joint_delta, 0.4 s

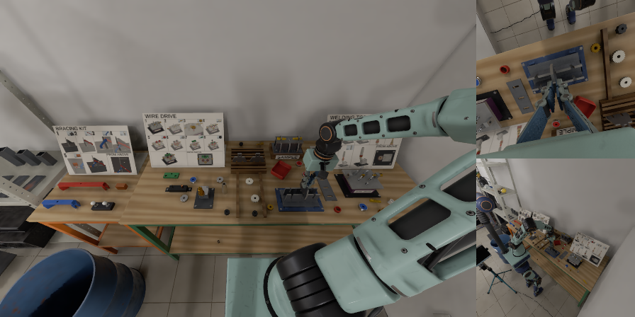R joints 73 38 60 123 -47 47 18, 394 -156 141, 0 0 -100, -1 100 0, 5. Torso joints 445. Base. Camera -1 136 730, 67 1 -74, 1 -100 0

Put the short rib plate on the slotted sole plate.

R474518463506470473522495 B500500500
